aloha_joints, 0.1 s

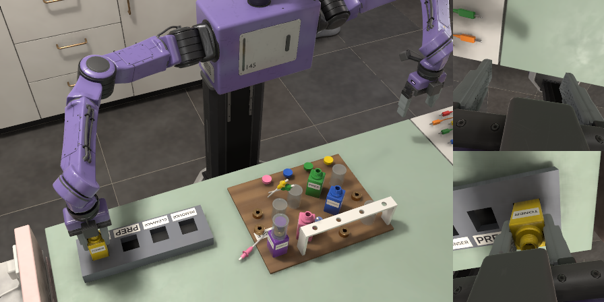R joints 130 72 39 61 -42 -103 20, 475 -641 945, -1 1 -100, -8 -100 0, 39. L joints 152 69 31 117 -42 -101 67, 432 338 981, 0 0 -100, 0 -100 0, 94. Torso joints 711. Base. Camera 1214 -629 1971, -62 28 -73, 41 91 0
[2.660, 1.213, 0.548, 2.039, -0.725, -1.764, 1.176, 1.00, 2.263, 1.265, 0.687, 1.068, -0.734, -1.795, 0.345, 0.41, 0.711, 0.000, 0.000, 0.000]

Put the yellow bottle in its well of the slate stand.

[2.660, 1.213, 0.548, 2.039, -0.725, -1.764, 1.176, 1.00, 2.235, 1.267, 0.681, 1.071, -0.745, -1.748, 0.324, 0.00, 0.711, 0.000, 0.000, -0.001]
